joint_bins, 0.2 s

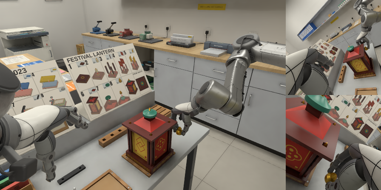R joints 79 50 -99 138 34 -89 121, 521 -92 103, 1 0 -100, 99 -13 1, 17, tips 16 33 134, 25 66 135, 7 65 135, -11 44 63. L joints 44 106 -38 119 146 -41 -48, 522 352 304, 17 -29 -94, -48 81 -34, 104, tips 9 10 133, 25 -112 135, 6 -113 135, -11 -113 131. Torso joints 703. Base. Camera 187 463 584, 63 -64 -45, -72 -69 -2

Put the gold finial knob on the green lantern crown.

143 133 143 135 153 124 124 4 128 128 128 128 128 128 128 128 128 128 128 127 127 128 127 128 128 129 127 255 128 128 128 128 128 128 128 128 128 128 128 128 131 128 128 128
